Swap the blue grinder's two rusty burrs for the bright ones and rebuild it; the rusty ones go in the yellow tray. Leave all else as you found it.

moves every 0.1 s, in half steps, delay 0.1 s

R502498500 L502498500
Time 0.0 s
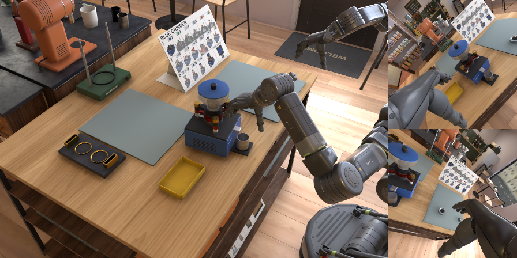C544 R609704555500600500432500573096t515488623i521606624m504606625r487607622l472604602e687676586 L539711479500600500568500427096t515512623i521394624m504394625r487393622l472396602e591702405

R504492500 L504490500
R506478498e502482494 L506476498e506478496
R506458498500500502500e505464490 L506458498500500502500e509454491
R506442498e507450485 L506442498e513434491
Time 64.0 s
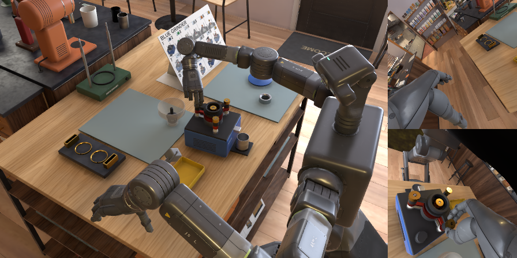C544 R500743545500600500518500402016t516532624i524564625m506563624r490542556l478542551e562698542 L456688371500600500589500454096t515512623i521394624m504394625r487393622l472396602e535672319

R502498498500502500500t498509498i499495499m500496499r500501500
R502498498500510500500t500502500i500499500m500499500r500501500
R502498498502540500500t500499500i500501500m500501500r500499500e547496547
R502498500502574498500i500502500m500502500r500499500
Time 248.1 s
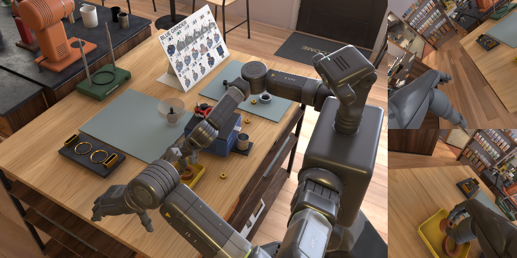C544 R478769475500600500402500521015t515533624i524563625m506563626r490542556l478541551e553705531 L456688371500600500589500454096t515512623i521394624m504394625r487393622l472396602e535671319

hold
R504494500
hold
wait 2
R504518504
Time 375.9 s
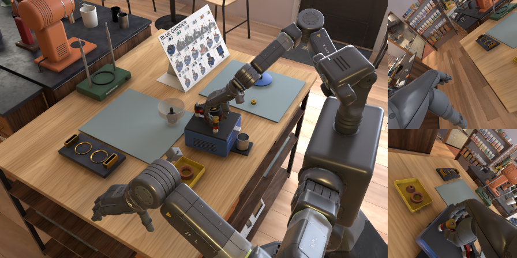C544 R518744519501600501400501503028t515525624i523568625m506568625r490542560l478539556e605672561 L456688371500600500589500454096t515512623i521394624m504394625r487393622l472396602e535673319

R498498504498426502500m500500501r500500502e525536518
R498500504498428502500r500500502l500500502e516560523
R500500504498426500500r500500502
R502500504500422500500r500500502l501500501
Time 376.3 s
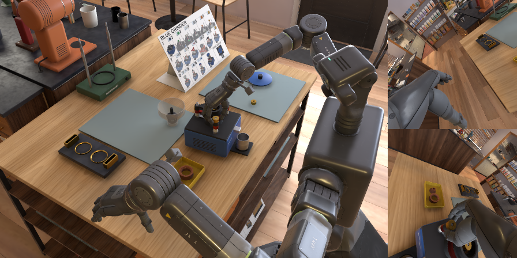C544 R517744519500600500408500460028t515525624i523569625m506568625r490542562l478539558e608678563 L456688371500600500589500454096t515512623i521394624m504394625r487393622l472396602e535673319

R500498502500418500500m500501500l501500501
R500498500500410500500r500499501
R500500500500398500500r500499501e437534490
R500500500500390500500r500499501
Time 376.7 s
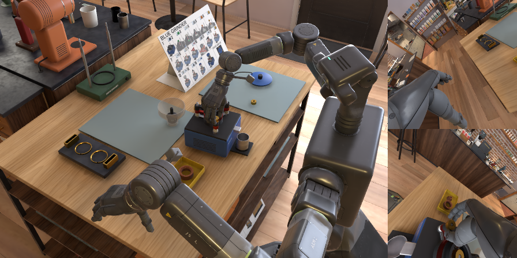C544 R517744520501600501445501416028t515525624i523569625m506569626r490541564l479539559e603687565 L456688371500600500589500454096t515512623i521394624m504394625r487393622l472396602e535673319

R500500500498384500500r500499501e406520468
R502500500498382500500r500499501
R502500502500380500500e402506450
R502498502502382500500
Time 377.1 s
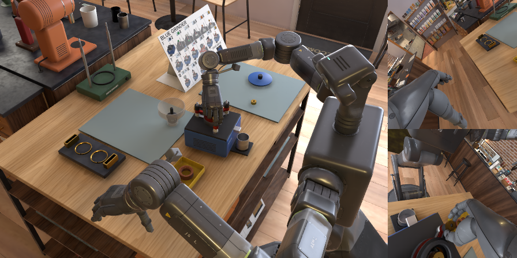C544 R517744520500600499530499405028t516525624i523569625m506569626r490540566l479539560e581692557 L456688371500600500589500454096t515512623i521394624m504394625r487393622l472396602e535673319

R500498502502382500500t499499500e412496440
R502500502502384500500e424486441
R502500502504388500500t499500500e438454440
R502498502504422500500
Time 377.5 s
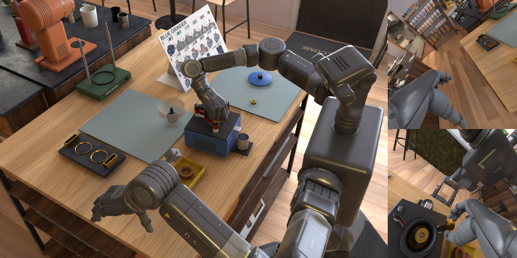C544 R517744519500600498584499446029t515524624i523569625m506569626r490540566l479539560e569692549 L456688371500600500589500454096t515512623i521394624m504394625r487393622l472396602e535673319

hold
R504498504502492500500
Re498490498
R502498504
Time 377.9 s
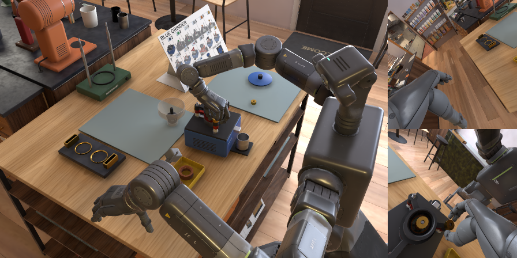C544 R517744520500600500595500469029t515525624i523569625m506569626r490540566l479539560e565687544 L456688371500600500589500454096t515512623i521394624m504394625r487393622l472396602e535672319

hold
hold
R502498500500502500500t500505500i500497501m500494500
Rt500511500i500491501m500489500
